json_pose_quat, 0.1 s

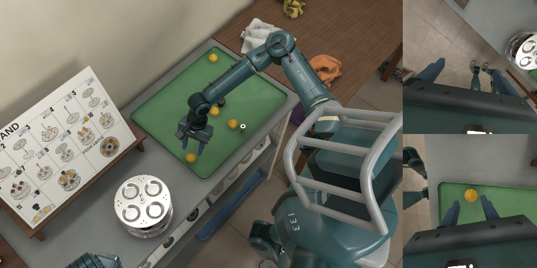R 462 -239 68, 6 25 -97, 99 -16 2, 49. L 494 308 303, 0 0 -100, 0 -100 0, 110. Base. Camera 232 401 1292, 15 -49 -86, -96 -28 -1
{"right": {"position": [0.462, -0.239, 0.068], "rotation": [0.076, -0.755, -0.643, -0.102], "gripper": 0.049}, "left": {"position": [0.494, 0.308, 0.303], "rotation": [0.000, 1.000, 0.000, 0.000], "gripper": 0.110}, "base": [0.000, 0.000, 0.000]}

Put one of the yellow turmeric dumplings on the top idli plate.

{"right": {"position": [0.465, -0.234, 0.051]}, "left": {"position": [0.495, 0.308, 0.303]}}
